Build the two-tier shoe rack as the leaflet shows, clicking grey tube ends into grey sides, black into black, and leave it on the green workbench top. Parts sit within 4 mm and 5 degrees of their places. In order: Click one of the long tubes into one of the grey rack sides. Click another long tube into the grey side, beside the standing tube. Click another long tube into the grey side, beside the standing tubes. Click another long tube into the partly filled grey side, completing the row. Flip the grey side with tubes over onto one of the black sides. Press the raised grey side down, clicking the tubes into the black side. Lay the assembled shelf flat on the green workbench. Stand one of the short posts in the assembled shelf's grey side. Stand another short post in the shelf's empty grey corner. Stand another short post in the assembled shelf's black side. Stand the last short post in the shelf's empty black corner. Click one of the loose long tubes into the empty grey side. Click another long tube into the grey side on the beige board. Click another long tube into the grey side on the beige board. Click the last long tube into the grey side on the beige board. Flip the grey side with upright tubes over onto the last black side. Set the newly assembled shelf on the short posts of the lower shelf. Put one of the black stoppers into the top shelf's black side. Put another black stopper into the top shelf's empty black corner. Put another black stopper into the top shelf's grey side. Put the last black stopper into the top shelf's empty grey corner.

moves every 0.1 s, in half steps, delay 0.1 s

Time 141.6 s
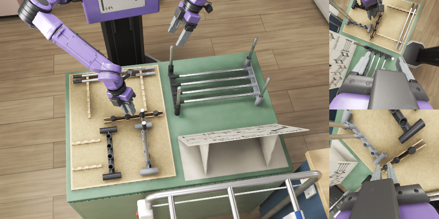C562 R465816421528595486417532546019e384732472 L509767471460586469466517592074e579746552

R492520627558554486500e462492510
R498516637554560486500e462480519
R503512644549562486500e468470525
R512510650545566486500e475460532
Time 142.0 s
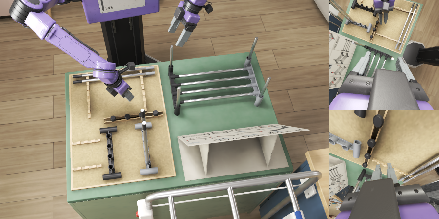C562 R463819443536593507440517578019e377729475 L509767471460586469466517592074e579746552

R516512650538566485500
R519520636531562486500
R517526613524550487500
R511532574515534492500
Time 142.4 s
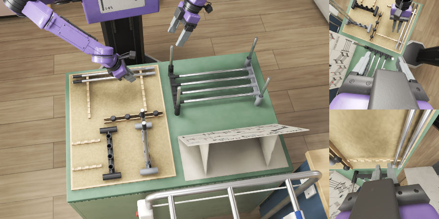C562 R466822467547588510475502597019e378721481 L509767471460586469466517592074e579746552

R505530540509518495500
R502522514504508497500
R500510504
hold
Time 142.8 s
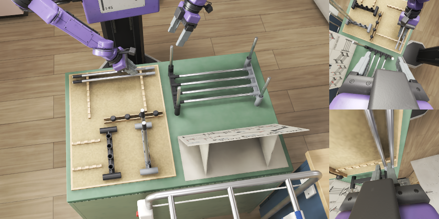C562 R467827475551586509487497599019e381720481 L509767471460586469466517592074e579746552

hold
hold
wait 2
R500508500
R500518500
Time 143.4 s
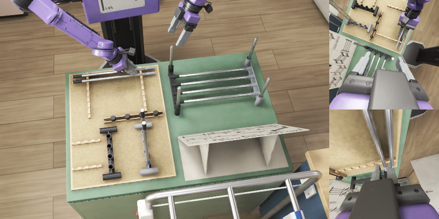C562 R467827475551586509487497599019e381720481 L509767471460586469466517592074e579746552

R498536499499498502500
R499546497
R499544497
R499534497499498502500
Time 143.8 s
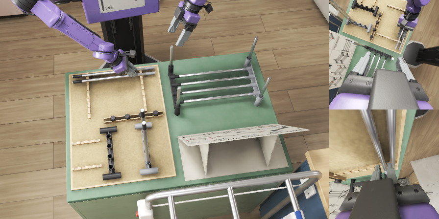C562 R467833475550586509486497599019e385723478 L509767471460586469466517592074e579746552

R498518499
R497508501499500502481
hold
hold
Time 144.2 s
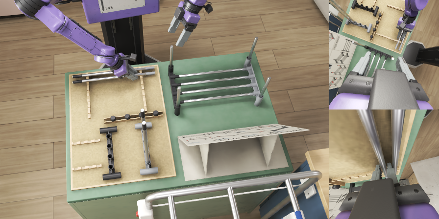C562 R466836474549586509485498599012e386724477 L509767471460586469466517592074e579746552

hold
hold
R500490500
R500478500
R500454496500496500500
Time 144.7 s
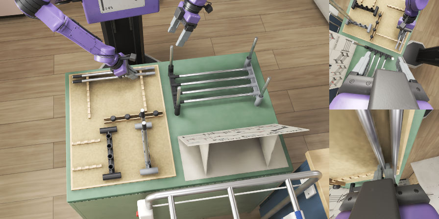C562 R466835474549586509486498599011e386723478 L509767471460586469466517592074e579746552

R497436488496492503500e461480521
R492424463490482506500e455480525
R485420435480470513500e461484521
R482420404469456518500e475490515
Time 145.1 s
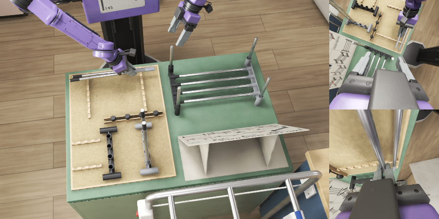C562 R465823469546588509477502597011e379720482 L509767471460586469466517592074e579746552

R483424383460446523500e492494507
R490432370452444526500e514494503
R497438369448444526500
R504446373445448527500
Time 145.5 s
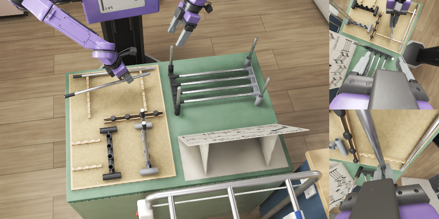C562 R463811449532595498446520582011e379719482 L509767471460586469466517592074e579746552

R511452376442450527500
R518460380439454530500e564490502
R524466383439454530500e568492502
R527472389438456532500e572496504
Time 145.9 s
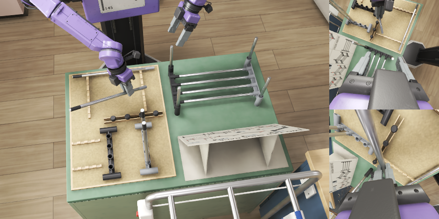C562 R466803428520594473422532553011e389717483 L509767471460586469466517592074e579746552

R530478392438458532500e576496508
R534484399435458533500e582500511
R538488403437458534500e586504511
R539496410436460536500e591510513
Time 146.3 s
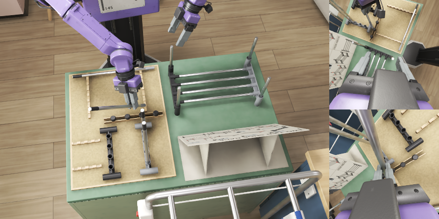C562 R471800410514582445406529520011e402718484 L509767471460586469466517592074e579746552

R540502413438460536500e597518516
R538506421440462536500e597526516
R537508429446464534500e578536504
R531508446456472526500e546536491
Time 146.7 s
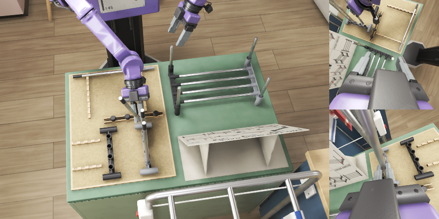C562 R478800396513561422401510491011e417722486 L509767471460586469466517592074e579746552

R523508462467478517500e525532485
R512504479482488509500
R506504492491494505500
hold
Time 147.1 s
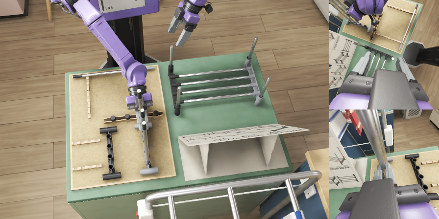C562 R481801391517551415402500481011e420726484 L509767471460586469466517592074e579746552

hold
hold
hold
hold
R498518499e494512486
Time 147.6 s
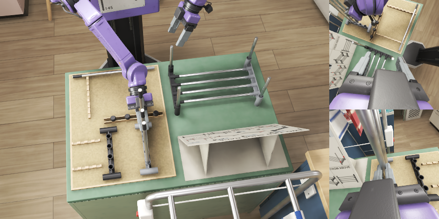C562 R481801391517550415402500481011e421726484 L509767471460586469466517592074e579746552

R498536499497500501500e488526474
R496548498e490532471
R499548497
R498544499
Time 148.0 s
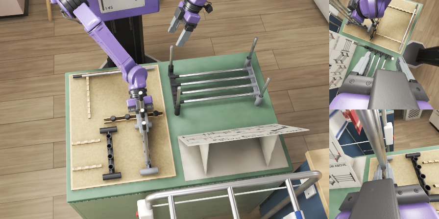C562 R481808390516550415402499481011e419730480 L509767471460586469466517592074e579746552

R499544502
R499542502
R500534500
R500528500
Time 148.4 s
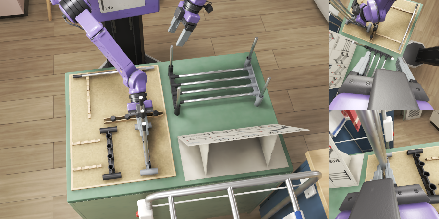C562 R481814390517549414402499481011e421734478 L509767471460586469466517592074e579746552

R500532500
R500532500
R501530498
R501518498
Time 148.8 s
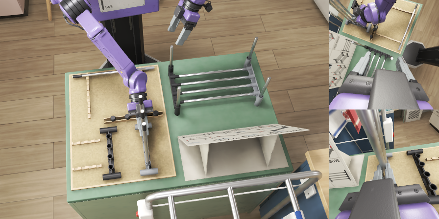C562 R481814391517547413402499481012e421735478 L509766472460586469466518592074e579746552

R501504498
R500502500
hold
hold
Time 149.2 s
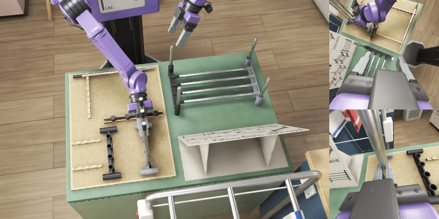C562 R481814390517548414402499481011e421734478 L509767471460586469466517592074e579746552

hold
hold
R499502502503500499512
hold
R499498502502500501500
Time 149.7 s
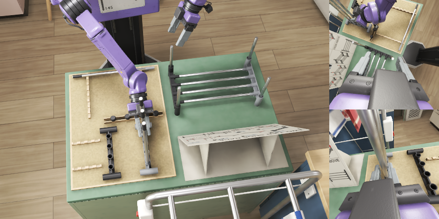C562 R481814391517549414402500481023e421734478 L509767471460586469466517592074e579746552

R496496513
R494494530502500501500
R487490558504500500500
R481486575510502498500
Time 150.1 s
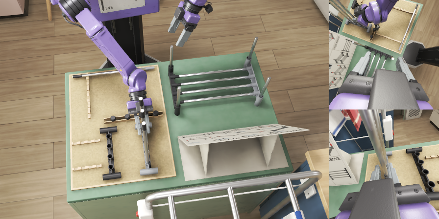C562 R480813395517550415402500481023e420731480 L509767471460586469466517592074e579746552

R471488582523508493500
R462490573539512488500
R457496561557518483500e427458504
R455498552570522480500e403480484
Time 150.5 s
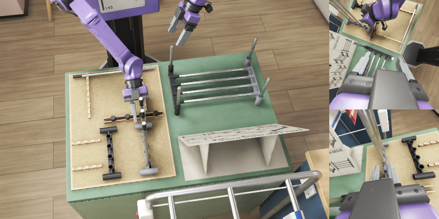C562 R474811408515564425401508487023e413721484 L509767471460586469466517592074e579746552

R458504551576526481500e392506465
R459508556578528482500e396524458
R460514563577530484500e411534459
R461516570576534486496e427536467
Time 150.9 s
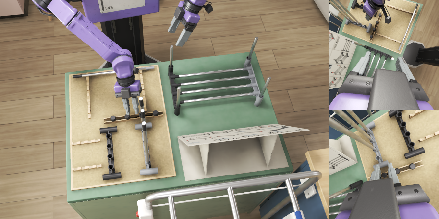C562 R466813417513589457402519510023e396723478 L509767471460586469466517592074e579746552

R463520580572538488500e445532476
R466520588570544489500e455526483
R473520598565550489500e462516491
R478518605561556489500e462508497
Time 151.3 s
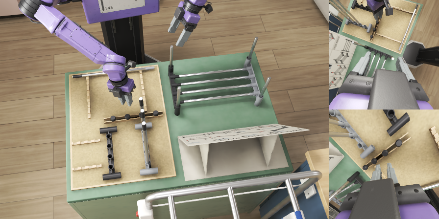C562 R460816432514599492410516541019e387727475 L509767471460586469466517592074e579746552

R486514616554560489500e460498505
R492512621549566486500
R502510628542570483500
R510510630536572480500
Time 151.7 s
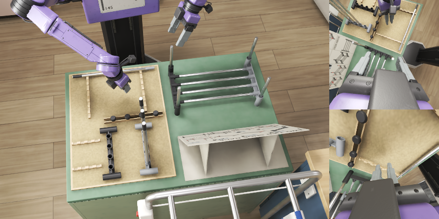C562 R459818452523596514433505574019e380725477 L509767471460586469466517592074e579746552

R523510631529574476500
R531514628524572474500e482462538
R534522614517566475500e504464533
R532530595511554477500
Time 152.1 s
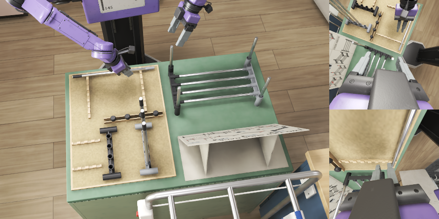C562 R463821474543589514470500595019e377719483 L509767471460586469466517592074e579746552

R520534563508536484500
R512532535504520491500
R503522512
R500512504501502498500
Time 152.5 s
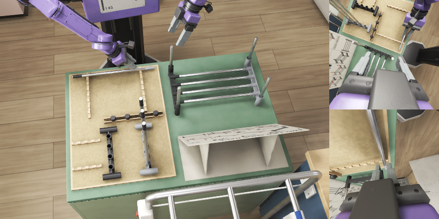C562 R466826482551585509486498599019e382716484 L509767471460586469466517592074e579746552

hold
hold
hold
hold
hold
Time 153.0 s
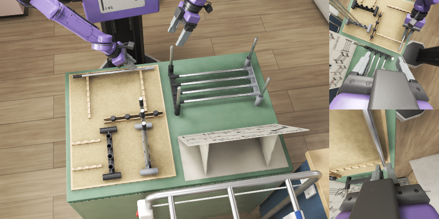C562 R466827482552585509486498599019e382717484 L509767471460586469466517592074e579746552

R501508498
R499520497
R499536497499500502500
R496546498
R498544499
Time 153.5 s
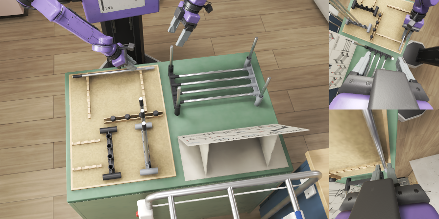C562 R466830482551585509486498599019e385719482 L509767471460586469466517592074e579746552

R498534499
R498520499
R498510499500500500481
hold
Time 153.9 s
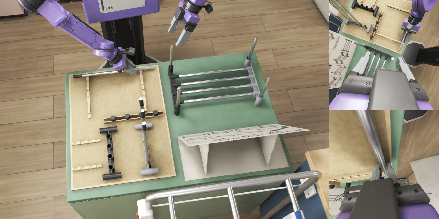C562 R465836482551586509486498599018e388721479 L509767471460586469466517592074e579746552

hold
hold
R500498500
R500488500
R500476500
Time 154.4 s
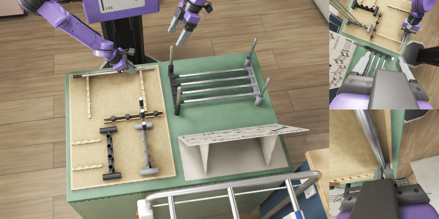C562 R465836481551586509486498599011e388721479 L509767471460586469466517592074e579746552

R499456497497498501500
R496440494494492504500
R490432484487480509500
R485436475477466515500e473468538
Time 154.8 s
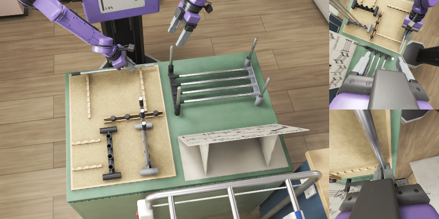C562 R465827480549587508482501598011e383716485 L509767471460586469466517592074e579746552

R477446464467452522500e482472533
R473452456461442525500e490476531
R473456451458436526500e497476530
R475456450456434526500e500478527
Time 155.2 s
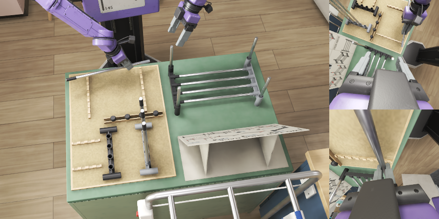C562 R460818474536593502451517586011e380711490 L509767471460586469466517592074e579746552

R482458454455434525500e505480527
R488458456453434524500e506482525
R493458459454436522500
R498458459455436520500
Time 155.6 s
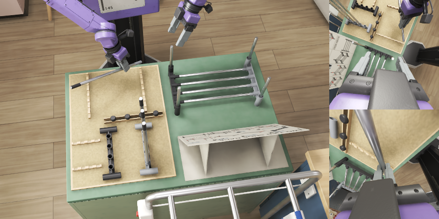C562 R458811466524596488420527553011e381708495 L509767471460586469466517592074e579746552

R502460459454436518500
R506462456452434517500e499490515
R510464452451434514500
R515468445451436514500
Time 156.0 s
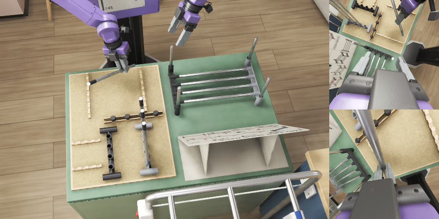C562 R459804458523593470404527510011e380706497 L509767471460586469466517592074e579746552

R522472433448438510500
R529476418446440507500e509502495
R535482395444446502500e518510482
R542490376445454498500e527522462
